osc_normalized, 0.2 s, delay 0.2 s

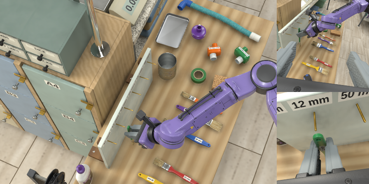R 626 -197 186, 74 0 -68, 0 -100 0, 15. L 445 106 437, 17 -92 -36, -98 -20 4, 94. Camera 299 275 1682, 22 -37 -90, -91 -41 -5

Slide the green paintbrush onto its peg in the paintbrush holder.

[0.020, -0.001, 0.000, 0.000, 0.000, 0.000, 1.00, 0.000, 0.000, 0.000, 0.000, 0.000, 0.000, -1.00]
